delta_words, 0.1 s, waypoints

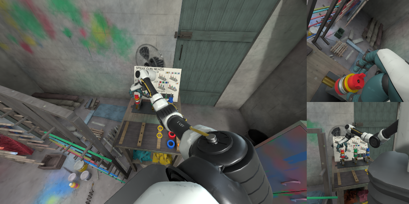R -131 564 612, 0 100 5, -99 -1 12, 42, tips 15 18 124, 24 76 125, 6 76 125, -10 41 65, -21 39 59. Base. Head -40 45. Camera 1538, 0 71 70, 100 0 0

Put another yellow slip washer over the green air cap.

R up 13 tipaway 1 open 1t500499500i500500500m500501500r500499500l500500500 B500500500 E503500
